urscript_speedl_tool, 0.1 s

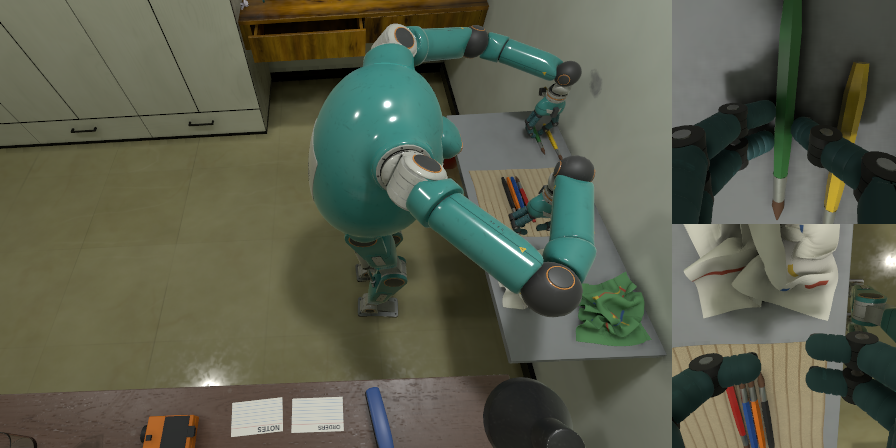R 471 880 516, -1 100 0, -100 -1 -1, 26, tips 0 -23 129, 12 21 131, -12 21 130. L 663 993 983, 1 100 -1, 100 -1 4, 10, tips 0 13 145, 12 -13 147, -12 -14 146. Base. Camera 1840, -4 85 53, 100 5 0

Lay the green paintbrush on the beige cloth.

speedl(in_tool([0.000, 0.000, 0.000, 0.00, 0.00, 0.00]), a=5) # right
rq_move(201) # right
set_thumb([0.000, 0.000, 0.000]) # right
set_index([0.000, 0.000, 0.000]) # right
set_middle([0.000, 0.000, 0.000]) # right
speedl(in_tool([0.000, -0.001, -0.008, 0.00, 0.00, 0.00]), a=5) # left
rq_move(255) # left
set_thumb([0.000, 0.000, 0.000]) # left
set_index([0.000, 0.000, 0.000]) # left
set_middle([0.000, 0.000, 0.000]) # left
set_base([0.000, 0.000, 0.00])
